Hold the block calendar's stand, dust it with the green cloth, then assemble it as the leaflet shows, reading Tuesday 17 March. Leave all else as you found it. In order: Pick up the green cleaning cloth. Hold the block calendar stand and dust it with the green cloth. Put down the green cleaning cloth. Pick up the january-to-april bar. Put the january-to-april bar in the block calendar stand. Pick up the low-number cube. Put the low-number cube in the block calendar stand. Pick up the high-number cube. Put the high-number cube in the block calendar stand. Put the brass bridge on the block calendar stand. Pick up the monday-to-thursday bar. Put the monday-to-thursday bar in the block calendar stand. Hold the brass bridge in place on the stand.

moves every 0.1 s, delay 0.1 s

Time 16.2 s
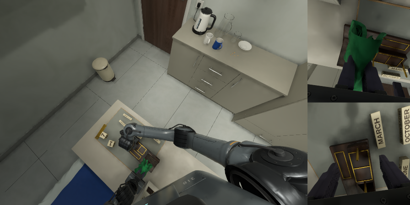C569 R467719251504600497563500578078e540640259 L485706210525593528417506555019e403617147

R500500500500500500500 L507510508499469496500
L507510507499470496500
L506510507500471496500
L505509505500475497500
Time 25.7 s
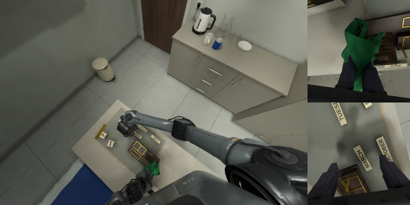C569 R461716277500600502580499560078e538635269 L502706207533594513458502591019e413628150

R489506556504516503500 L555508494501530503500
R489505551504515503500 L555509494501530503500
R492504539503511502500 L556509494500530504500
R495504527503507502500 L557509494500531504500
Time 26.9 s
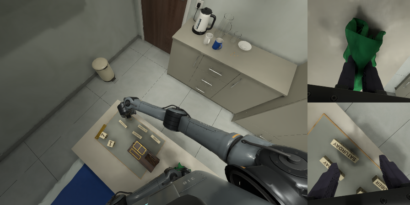C569 R455719309497599510594500533078e528623277 L557729201520597487555500584019e465650185

L499521500
L499512500
R500500500 L499505500500501500500
L499502500
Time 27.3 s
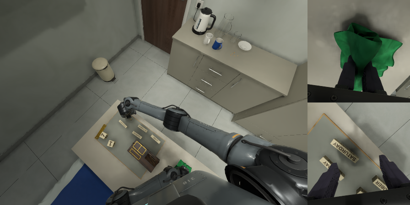C569 R455719309497599510594500533078e528623277 L557738201520597487555500584019e466650188

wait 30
L499502500500500500540
L499502500500500500540
L499501500500500501540
L499501500500500501540
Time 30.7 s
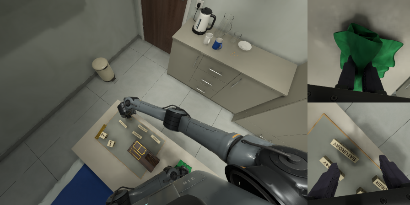C569 R455719309497599510594500533078e528623278 L557738201520597487555499583019e466650188

L500501500500500500540
L499501500500500500534
L499500500
hold
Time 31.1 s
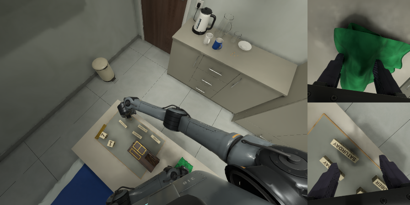C569 R455719309497599510594500533078e528623278 L556739201520597487555500583059e466650188

hold
hold
hold
hold
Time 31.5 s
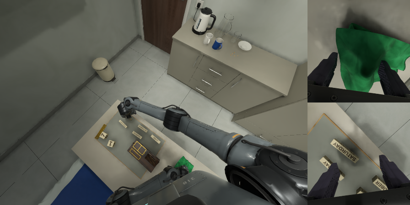C569 R455719309497599510594500533078e528623278 L556739201520597487555500583080e466650188

hold
R500496499 L500495500
R500489499 L500487500
R500486499 L500476501
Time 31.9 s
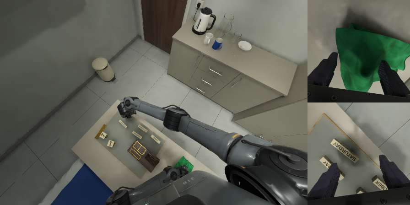C569 R455718308497599510594500533078e528623278 L556738201520597487555500583080e466650188

R501487499 L498466502500501500466
R501491498 L487466510500500501500
L474472519501500502500
L462479528501500502500
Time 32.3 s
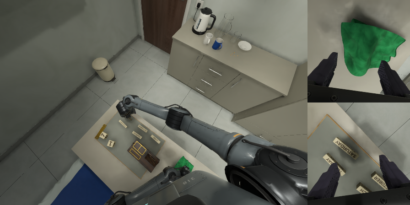C569 R455713308496599511594500533078e531624279 L554725203520597487555500583075e462650183

L456482534501500503500
L454484536502500503500
R500500501500500501464 L455485535502500503500
R500496501500498504500 L455485535502499504500
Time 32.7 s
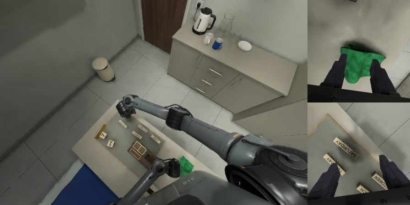C569 R455713308496599510594500533078e531625279 L534715219516598490555499583046e460649172

R501491500501495509500 L455484535502499504500
R502484500502492516500e546520505 L455484536502500503500
R503478499502489521500e558520505 L454484535502500503500
R503473498502488525500 L453484535501500504500
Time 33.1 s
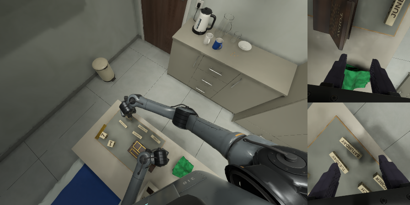C569 R455709308482598511591512539068e543630281 L516709232513599493555499584046e469648166

R502471498502487526500 L453484535501500504500
R503470498502486527500 L456486534502500504500e516499514
R503468497503486528500 L456489533502500504500e503503518
R503468497503486528500 L457503532502500503500
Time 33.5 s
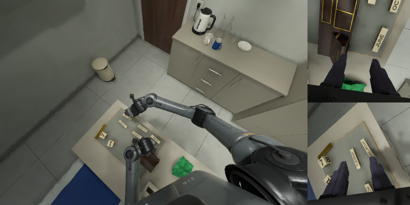C569 R457695307441581506568545558042e574635282 L494702249507600495555500584046e482647172

R504468497502486527500 L462520530502499502500
R502469498502487526500 L464533528502500503500
R499472497502489524500 L467539526502500503500
R490484497502492518500 L468542524
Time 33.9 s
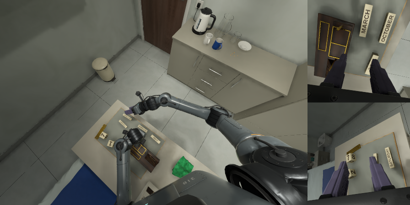C569 R458683305417556496538561570042e585634281 L479710260504600497555500584046e470650180

R478499497501495511500 L468542523501500501500
R474505497 L473535520502500501500
R480506498 L481524514502499501500
R490505498500500500500 L492513507
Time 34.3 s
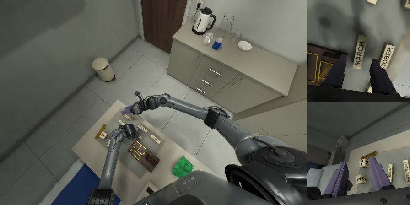C569 R450680304409540489520565573042e581635281 L466727270501600499554500584046e445648193

L499505502
hold
hold
hold
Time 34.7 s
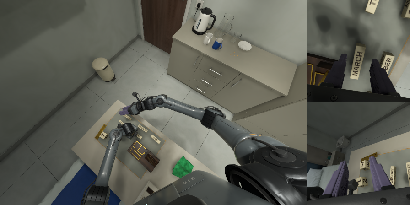C569 R448681304409540489520565573042e578636281 L463730272501600500554500584046e442647195

hold
hold
hold
L501500499
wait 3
L499504501
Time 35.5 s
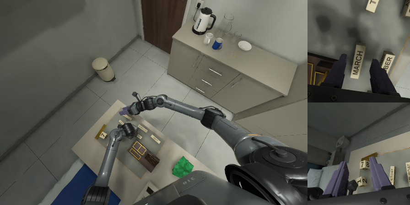C569 R448681304409540489520565573042e578636281 L464730272501600500554500584046e442648194

L498509502500501500500
L497516502
L496521503
L497522502
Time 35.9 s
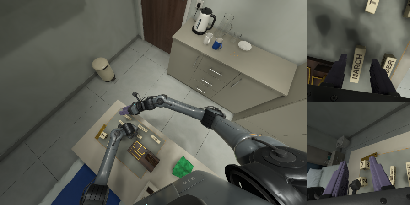C569 R448681304409540489520565573042e578636281 L463734273501600500554500584046e440647197

L498519501500500500467
L500512500
L500506500
hold
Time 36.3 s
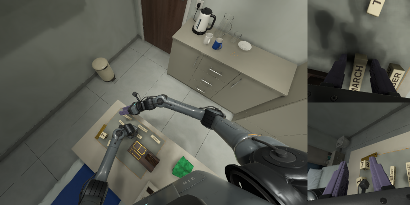C569 R448681304409540489520565573042e578636281 L462743273501600499554500584046e439646200

hold
hold
L501500500
hold
hold
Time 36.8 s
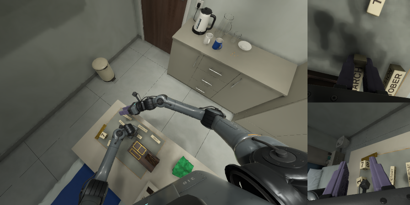C569 R448681304409540489520565573042e578636281 L462743273501600500554500584021e439646200

L500500500500500500490
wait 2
L500494500
L499488500500497499500
L496482501500490495500
L494479502500483491500e513505484
